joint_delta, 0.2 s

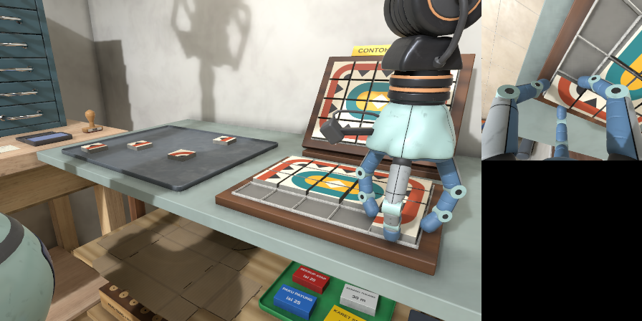R joints 53 40 89 8 46 -57, 322 -451 35, 1 0 -100, 100 -4 1, 53, tips 0 -30 145, 33 18 146, -32 18 147. Torso joints 288. Base. Camera -68 -480 229, 78 54 -31, 56 -83 -1

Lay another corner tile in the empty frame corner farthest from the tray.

R500492496497513503511t500492501i503502500m497502500 B500500500
